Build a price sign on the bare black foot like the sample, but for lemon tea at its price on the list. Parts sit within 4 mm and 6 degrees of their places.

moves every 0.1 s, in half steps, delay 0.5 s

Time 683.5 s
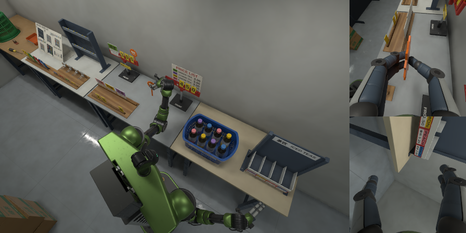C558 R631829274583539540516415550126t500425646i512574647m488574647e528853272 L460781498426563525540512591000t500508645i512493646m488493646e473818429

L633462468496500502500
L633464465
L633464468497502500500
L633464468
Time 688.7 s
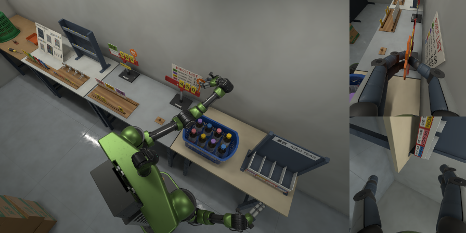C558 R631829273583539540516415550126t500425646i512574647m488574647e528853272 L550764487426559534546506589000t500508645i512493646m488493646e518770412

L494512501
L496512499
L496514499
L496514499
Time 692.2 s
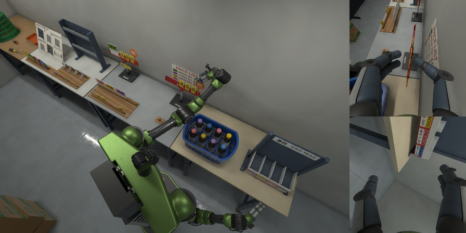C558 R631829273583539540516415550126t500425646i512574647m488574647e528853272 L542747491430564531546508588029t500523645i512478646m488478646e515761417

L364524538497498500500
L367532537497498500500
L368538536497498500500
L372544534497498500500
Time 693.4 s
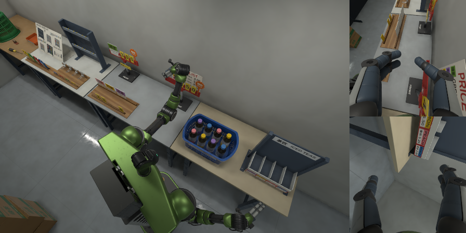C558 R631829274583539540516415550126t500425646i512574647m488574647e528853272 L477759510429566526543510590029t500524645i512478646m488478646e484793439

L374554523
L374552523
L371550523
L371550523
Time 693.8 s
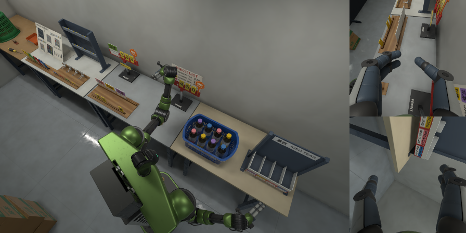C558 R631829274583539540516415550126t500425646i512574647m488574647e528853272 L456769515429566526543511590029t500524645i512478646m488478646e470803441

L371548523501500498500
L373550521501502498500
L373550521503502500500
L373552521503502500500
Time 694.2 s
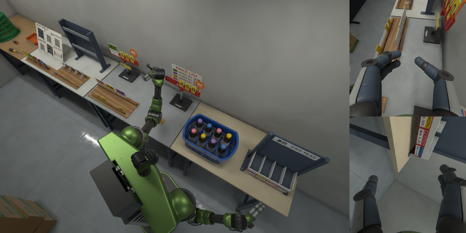C558 R631829274583539540516415550126t500425646i512574647m488574647e528853272 L435779519429566526543511590029t500524645i512478646m488478646e456811441

L373554521503502500500
L376556521
L376558521501502498500
L377560522503502497500
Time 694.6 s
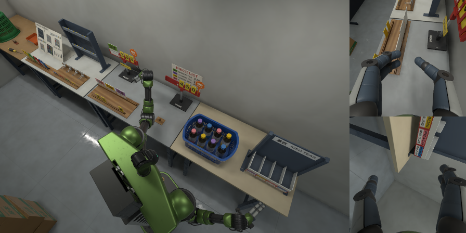C558 R631829274583539540516415550126t500425646i512574647m488574647e528853272 L413787523430566527543510590029t500524645i512478646m488478646e442816439

L379560524503504497500
L381562523
L384562520
L392560520503502500500
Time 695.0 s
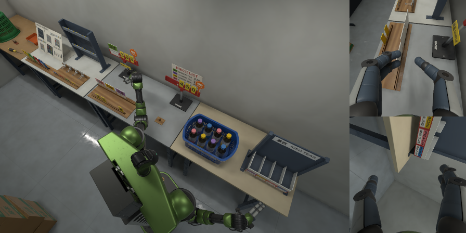C558 R631829274583539540516415550126t500425646i512574647m488574647e528853272 L392797528430566528544509589029t500524645i512478646m488478646e430820436

L403554516
L420544514503502500500
L434536510
L451526509
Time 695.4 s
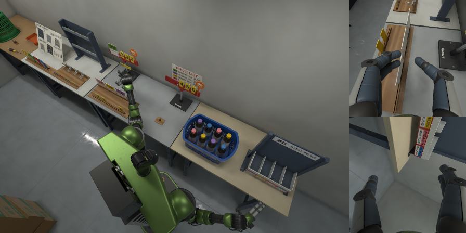C558 R631829274583539540516415550126t500425646i512574647m488574647e528853272 L372808532432567529546508589029t500524645i512478646m488478646e419821433

L465518505
hold
hold
L498498499
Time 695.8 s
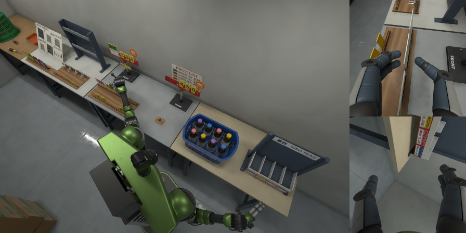C558 R631829274583539540516415550126t500425646i512574647m488574647e528853272 L357817535432567530546507588029t500524645i512478646m488478646e413820432

hold
hold
hold
hold
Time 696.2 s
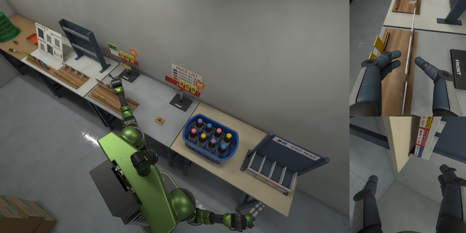C558 R631829274583539540516415550126t500425646i512574647m488574647e528853272 L352819536432567531546507588029t500524645i512478646m488478646e411819432

hold
L503496497
L504496495
hold
hold
L500496497
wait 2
L500510497t500496500i500504500m500504500
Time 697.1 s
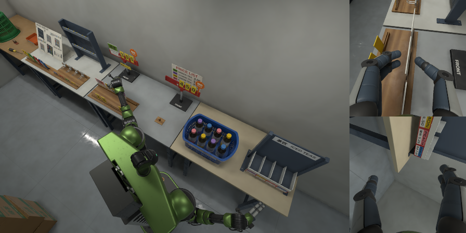C558 R631829274583539540516415550126t500425646i512574647m488574647e528853272 L353819536432567531546507588029t500524645i512478646m488478646e411819432

L498526496
L498544496t500496500i500504500m500504500
L497554497t500496500i500504500m500504500
L500550497t500496500i500504500m500504500
L500538497t500496500i500504500m500504500
L500520497t500496500i500504500m500504500
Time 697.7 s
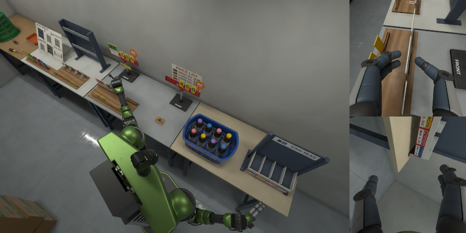C558 R631829274583539540516415550126t500425646i512574647m488574647e528853272 L353820536432567531546507588026t500522645i512479646m488479646e411820431

Lt500496500i500504500m500504500
Lt500496500i500504500m500504500
Lt500496500i500504500m500504500
Lt500496500i500504500m500504500
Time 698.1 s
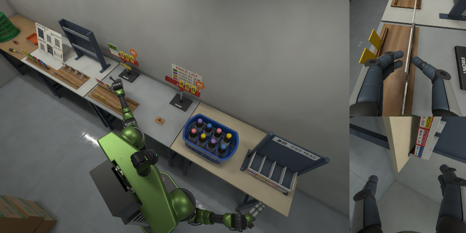C558 R631829274583539540516415550126t500425646i512574647m488574647e528853272 L353828536432567531546507588017t500517645i512484646m488484646e412823429

Lt500496500i500504500m500504500
Lt500496500i500505500m500505500
Lt500495500i500505500m500505500
Lt500499500i500501500m500501500
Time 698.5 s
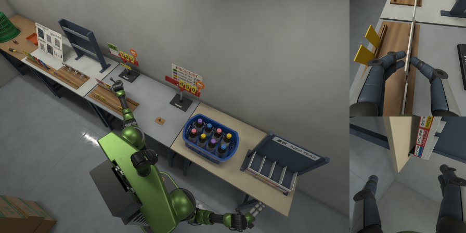C558 R631829274583539540516415550126t500425646i512574647m488574647e528853272 L353831536432567531546507588008t500513645i512488646m488488646e412824428

Lt500492496i500506497m500505497
L500488497t500484491i500512494m500511494
L500470497t500479488i500516492m500516492
L500452500503502500500t500481489i500516492
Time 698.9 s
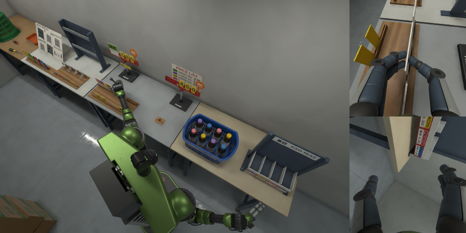C558 R631829274583539540516415550126t500425646i512574647m488574647e528853272 L353831536432567531546507588001t500509646i512492647m488492647e412824428

L502444501504502498500i500517492
L510436513508504496500
L522426529512506495500
L546416541514508493500
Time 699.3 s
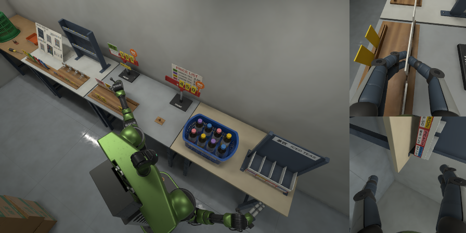C558 R631829274583539540516415550126t500425646i512574647m488574647e528853272 L353829536432567531546507588000t500507645i512492647m488493646e412823429

L568410544515508494500
L591410534511508496500
L607416519508506499500
L618426502504502501500
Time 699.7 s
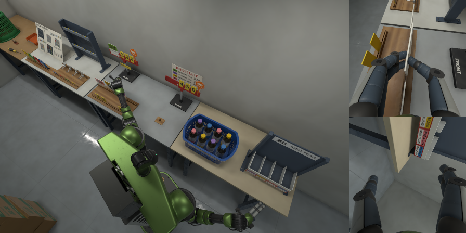C558 R631829274583539540516415550126t500425646i512574647m488574647e528853272 L353821537433567534548504588000t500507644i512493646m488493646e411821430

L622434488500500503500
L626440477499498504500
L627444470496498505500
L627448463496496505500
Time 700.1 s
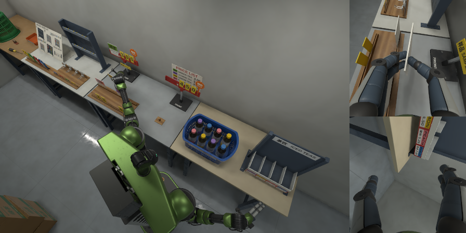C558 R631829274583539540516415550126t500425646i512574647m488574647e528853272 L368805545437566542552495585000t500507644i512493646m488493646e415815437

L627450460495496506500
L627450460495496506500
L626448459495496506500
L626446459495496506500
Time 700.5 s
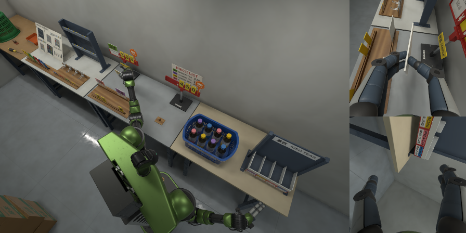C558 R631829274583539540516415550126t500425646i512574647m488574647e528853272 L389794542436564542552496585000t500507644i512493646m488493646e426815439

L626446459496496507500
L624444461498496506500
L626442462498496506500
L623440462499496504500
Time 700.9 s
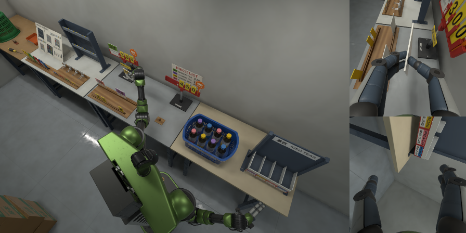C558 R631829274583539540516415550126t500425646i512574647m488574647e528853272 L410786536433563539550501586000t500507644i512493646m488493646e438814441

L623442465499498504500
L623440465501498506500
L625442469501498506500
L628446469
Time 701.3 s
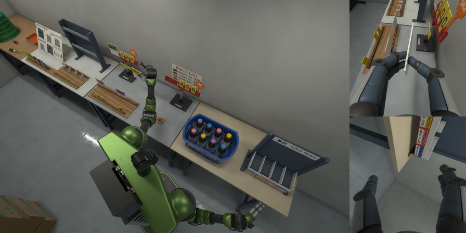C558 R631829274583539540516415550126t500425646i512574647m488574647e528853272 L432777530430561536549504587000t500507644i512493646m488493646e453810442

L629450470502500504500
L631460471
L633474475
L627486479
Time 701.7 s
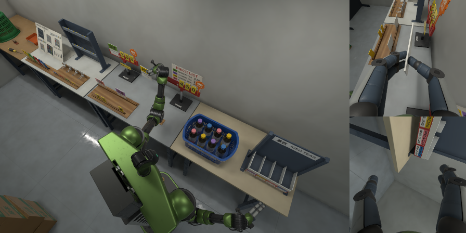C558 R631829274583539540516415550126t500425646i512574647m488574647e528853272 L453768524427559535547506588000t500507644i512493646m488493646e467803442

L619498482t500483491i500517491m500516492
L604506485
L586510488501502498500
L565510491
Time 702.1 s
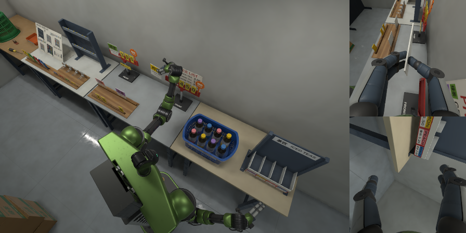C558 R631829274583539540516415550126t500425646i512574647m488574647e528853272 L475761520426558535547506588000t500507644i512493646m488493646e482796439

L546508494
L528506497
hold
L504500498
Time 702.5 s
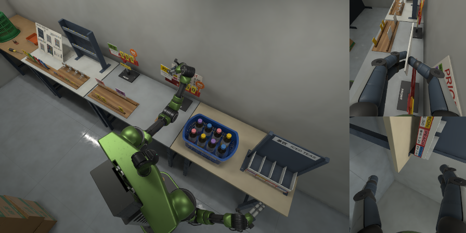C558 R631829274583539540516415550126t500425646i512574647m488574647e528853272 L494761517426557535547506588000t500507644i512493646m488493646e492791435

hold
hold
hold
hold
